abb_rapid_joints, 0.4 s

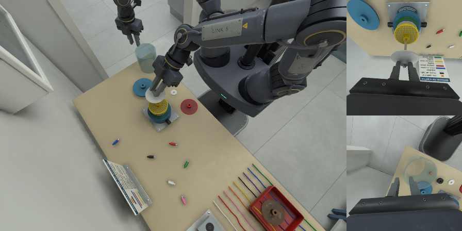R joints 32 10 10 103 -23 61 -41, 379 -403 152, 0 0 -100, -48 88 0, 26. L joints -38 35 12 102 -69 48 85, 481 -76 212, 64 -6 -77, 10 100 0, 21. Torso joints 516. Base. Camera 619 238 746, -22 -33 -92, -79 62 -3
T_ROB_R: MoveAbsJ [32.1,10.3,10.0,103.2,-23.4,60.8,-40.6], vmax, fine, tool0;
T_ROB_R: g_MoveTo 26.2;
T_ROB_L: MoveAbsJ [-38.1,34.6,12.4,101.5,-69.0,48.4,85.0], vmax, fine, tool0;
T_ROB_L: g_MoveTo 20.7;
Set_torso [515.8];
Set_base [0.0,0.0,0.0];

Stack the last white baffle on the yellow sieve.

T_ROB_L: MoveAbsJ [-38.3,35.8,11.4,102.5,-70.9,46.9,87.3], vmax, fine, tool0;
T_ROB_L: g_MoveTo 0.0;
